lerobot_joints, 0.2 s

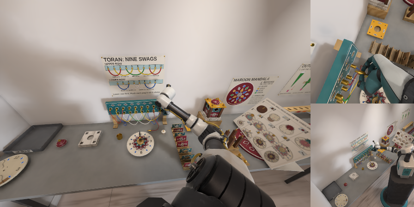R joints 12 56 101 45 -94 151, 470 -532 209, 69 21 -70, -47 -60 -65, 2, tips 17 34 106, 18 57 109, 6 45 63, -10 42 56, -22 42 51. Torso joints 417. Base. Head -45 35. Camera 55 -69 717, 58 -58 -58, -71 -71 0
{"j1.pos": 12.3, "j2.pos": 56.5, "j3.pos": 101.1, "j4.pos": 45.0, "j5.pos": -94.3, "j6.pos": 150.6, "grip.pos": 2, "thumb_x.pos": 17.5, "thumb_y.pos": 34.2, "thumb_z.pos": 105.9, "index_x.pos": 18.5, "index_y.pos": 57.4, "index_z.pos": 108.6, "middle_x.pos": 6.1, "middle_y.pos": 44.9, "middle_z.pos": 62.8, "ring_x.pos": -10.1, "ring_y.pos": 42.4, "ring_z.pos": 56.3, "little_x.pos": -21.8, "little_y.pos": 42.0, "little_z.pos": 51.2, "t1.pos": 417.5, "forward.pos": 0.0, "left.pos": 0.0, "turn_left.pos": 0.0, "pan.pos": -44.9, "tilt.pos": 35.0}

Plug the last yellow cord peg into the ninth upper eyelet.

{"j1.pos": 14.5, "j2.pos": 54.6, "j3.pos": 99.1, "j4.pos": 43.2, "j5.pos": -95.8, "j6.pos": 149.1, "grip.pos": 0, "thumb_x.pos": 17.8, "thumb_y.pos": 38.2, "thumb_z.pos": 103.9, "index_x.pos": 19.3, "index_y.pos": 52.0, "index_z.pos": 105.6, "middle_x.pos": 6.1, "middle_y.pos": 44.9, "middle_z.pos": 63.5, "ring_x.pos": -10.3, "ring_y.pos": 42.0, "ring_z.pos": 56.8, "little_x.pos": -21.3, "little_y.pos": 41.5, "little_z.pos": 51.4, "t1.pos": 417.5, "forward.pos": 0.0, "left.pos": 0.0, "turn_left.pos": 0.0, "pan.pos": -44.9, "tilt.pos": 35.0}
